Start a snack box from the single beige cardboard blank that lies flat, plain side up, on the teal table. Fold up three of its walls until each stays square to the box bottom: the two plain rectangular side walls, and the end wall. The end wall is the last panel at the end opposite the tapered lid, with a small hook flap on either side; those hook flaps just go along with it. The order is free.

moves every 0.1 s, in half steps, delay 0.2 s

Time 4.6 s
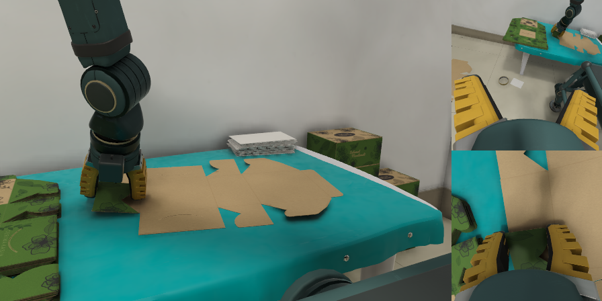C516 R456557393479589539597515517050e461433347 L466508214465539585592495540087e526420150

R560500465
R557500465
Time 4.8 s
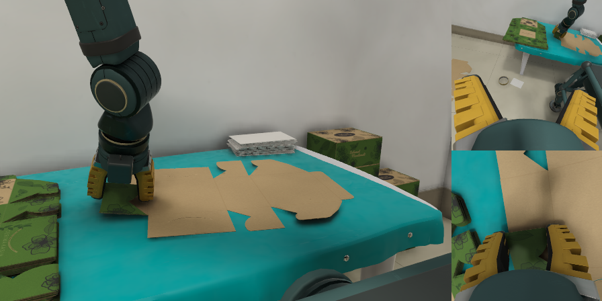C516 R460557390479590539597515517050e461433347 L466508214465539585592495540087e526420150

R545500473
R533502484499500504500
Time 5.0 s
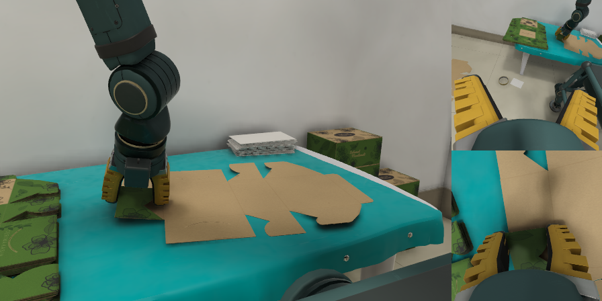C516 R466557386479589539597515517050e460433345 L466508214465539585592495540087e526420150

R519498493495500517500
R514492499494500534500
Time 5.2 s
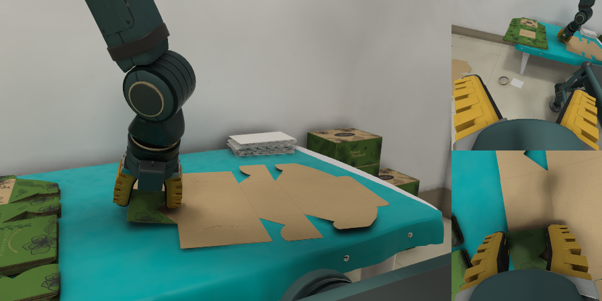C516 R471557384478589539597516517050e460434344 L466508214465539585592495540087e526420150

R511488502491500550504
R516486503488500559500
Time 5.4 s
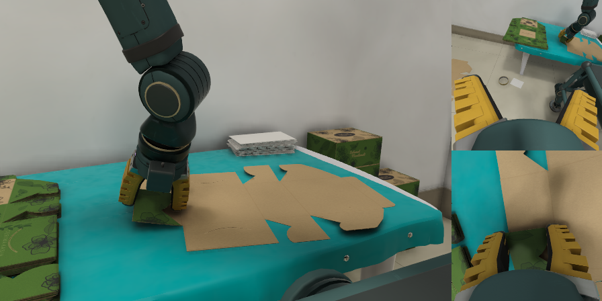C516 R473556383471588538596524517050e461434346 L466508214465539585592495540087e526420150

R520486504487500563500
R521486503489500562500
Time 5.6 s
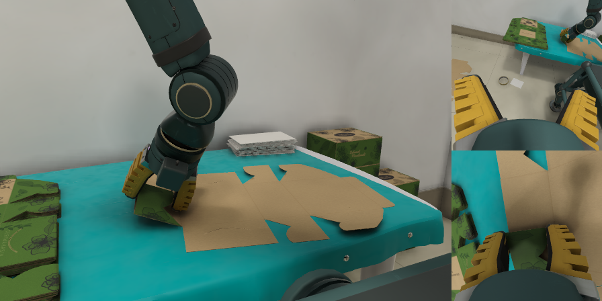C516 R474555383455582535589543516050e466436352 L466508214465539585592495540087e526420150

R517490502492498552500e572546536
R514494502493500542500
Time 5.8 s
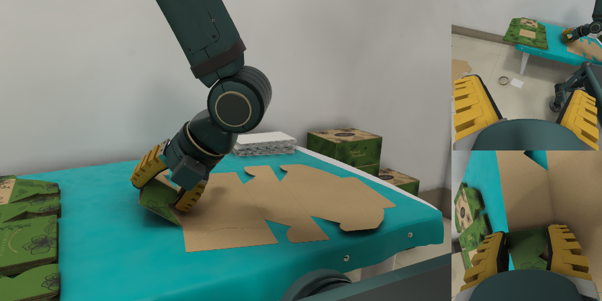C516 R476553384437571532577563513050e473440358 L466508214465539585592495540087e526420150

R510496504496500529500
R507498501497500516500
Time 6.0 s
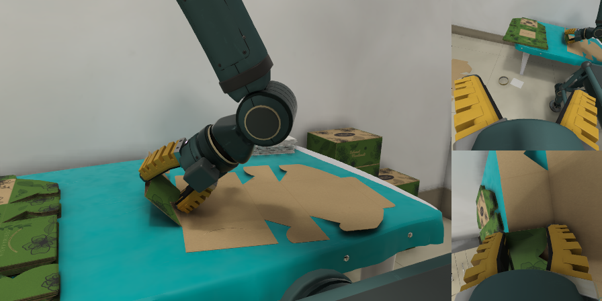C516 R478552384425559530564576511050e481445362 L466508214465539585592495540087e526420150

R499500502500500497500
R493502499504498480515
